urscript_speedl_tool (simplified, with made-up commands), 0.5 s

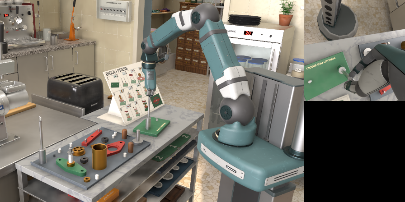R 17 463 1440, -5 80 59, 7 60 -80, 3, tips 15 33 124, 16 59 125, 6 44 68. Base. Camera 670, 2 33 94, 100 -6 0

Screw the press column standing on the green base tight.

speedl(in_tool([-0.006, -0.003, 0.002, 0.00, 1.28, 1.70]), a=5)
rq_move(255)
set_thumb([0.000, 0.000, 0.000])
set_index([0.000, 0.000, 0.000])
set_middle([0.000, 0.000, -0.006])
set_base([0.000, 0.000, 0.000])
